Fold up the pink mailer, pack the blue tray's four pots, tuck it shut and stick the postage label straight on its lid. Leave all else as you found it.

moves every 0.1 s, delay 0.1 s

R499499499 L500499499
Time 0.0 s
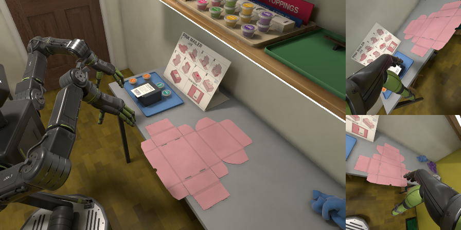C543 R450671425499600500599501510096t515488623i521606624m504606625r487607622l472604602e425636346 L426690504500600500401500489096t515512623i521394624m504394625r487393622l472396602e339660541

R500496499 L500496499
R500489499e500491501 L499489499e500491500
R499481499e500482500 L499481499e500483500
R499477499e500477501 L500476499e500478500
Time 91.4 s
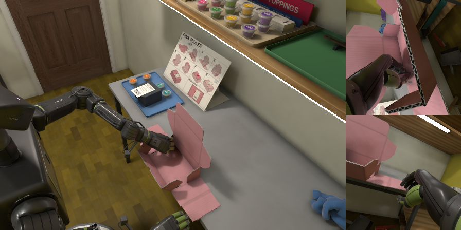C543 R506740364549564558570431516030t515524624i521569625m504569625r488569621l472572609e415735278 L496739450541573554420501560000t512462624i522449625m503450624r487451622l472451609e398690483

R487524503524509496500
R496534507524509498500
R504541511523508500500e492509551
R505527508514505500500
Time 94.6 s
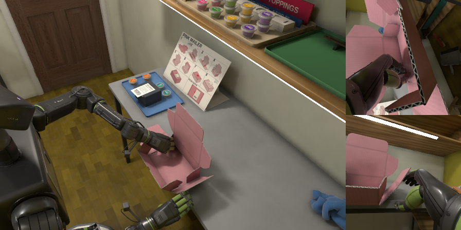C543 R508732383551548572562422508072t515504624i521592625m504590625r487590621l472592608e411745302 L496739450541574554420501560000t512462624i522449625m503450624r487451622l472451609e398690483

R499490506479484498500e548489463
R498490506479485498500t500494500i501507499m500505500r500505500l500505498
R496491507479492500500t500493500i501507499m500506500r500506500l500506497
R494491508479499501500i501506500
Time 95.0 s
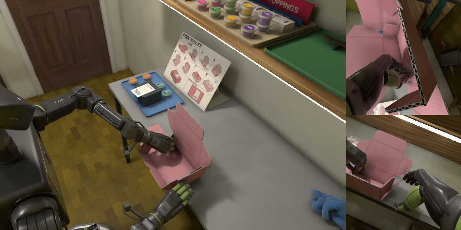C543 R507729384539566564556428541081t514500624i521598625m504594625r487595621l472594607e427741291 L496739450541573554420501560000t512462624i522449625m503450624r487451622l472451609e398690483

R491492509479506501500
R490493509480511501500t501495500i501505499m500505500r500505500l499506497 Li498516493l499500500
R490493509482511501500e506509544
R490494508485510500500e512503533
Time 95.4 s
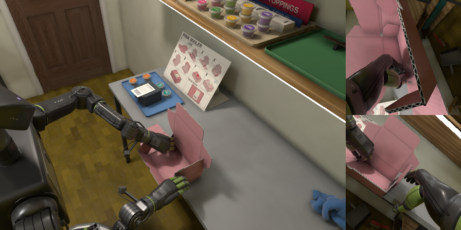C543 R502726387544583533563445555095t515492624i521605624m504601625r487601621l473597606e433745308 L496739450541574554420501560000t511462624i518449625m503450625r487451622l471451609e398690483

R492494507491507499500e510501519
R493495507497504498500i501500500l499504498e504500509 Li502517492m501507496l501501500
R493496508499503496500i500499500e500500504
R492499510499502496500t500501500i500497501e500500502
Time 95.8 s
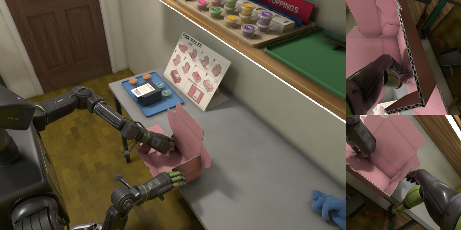C543 R499724389549584522566447554096t515491624i521604624m504602625r487602621l472599605e435745313 L496739450541574554420501560000t511462624i519449625m503450625r487451622l471451609e398690483

R491502513498501496500i500497501l500502499e503500501
R491505514498501496500t500506500i501491502m500494500r500494500l500494503e505499500
R493507514499502496500t500513500i502487501m500488500r500488500l500490504e501500501
R495508514501503496500t500512500i503489500m500488500r500488500l500490504e496501502
